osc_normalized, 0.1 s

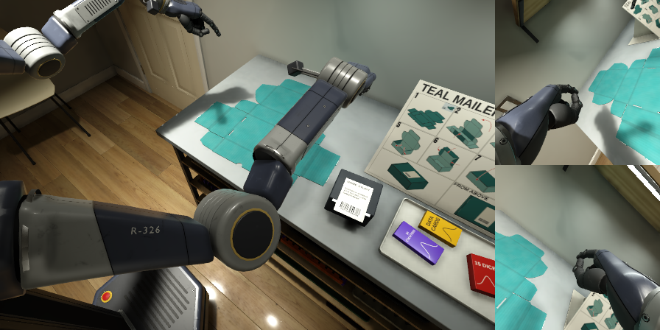R 783 -260 1080, 34 6 -94, 92 16 34, 0, tips 33 78 95, 29 110 122, 6 40 64, -10 37 59, -22 37 55. L 726 234 1089, 19 -9 -98, -88 43 -21, 0, tips 33 -78 94, 29 -110 122, 6 -40 64, -10 -38 59, -22 -37 55. Base. Camera 234 -447 1505, 42 42 -80, 68 -74 -3

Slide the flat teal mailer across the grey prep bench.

[0.000, -0.001, -0.012, 0.000, 0.000, 0.000, 1.00, 0.000, 0.000, 0.000, 0.000, 0.000, 0.000, 0.000, 0.000, 0.000, 0.000, 0.000, 0.000, 0.000, 0.000, 0.000, 0.000, 0.000, -0.014, 0.000, 0.000, 0.000, 1.00, 0.000, 0.000, 0.000, 0.000, 0.000, 0.000, 0.000, 0.000, 0.000, 0.000, 0.000, 0.000, 0.000, 0.000, 0.000, 0.000, 0.000, 0.000]
